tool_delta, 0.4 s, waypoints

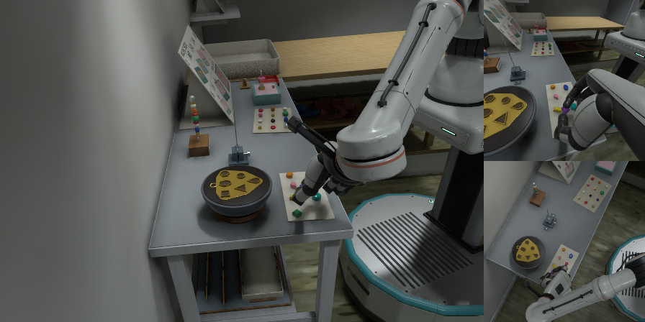R 99 481 610, -46 86 22, 49 4 87, 4, tips 25 48 154, 25 84 156, 9 63 91, -14 60 81, -31 58 74. Base. Camera 540, -4 54 84, 100 7 0

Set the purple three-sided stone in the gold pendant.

R552475499525499457496t501506499i501495498m500500499r499500499l500501500 B500500500
